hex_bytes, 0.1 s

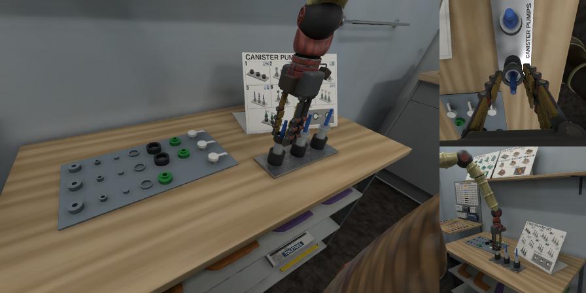R 198 285 485, -4 100 -2, 49 0 -87, 43. Base. Camera 397, 3 57 82, 100 -6 0

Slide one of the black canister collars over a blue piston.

7FD800820809816805B06800800800
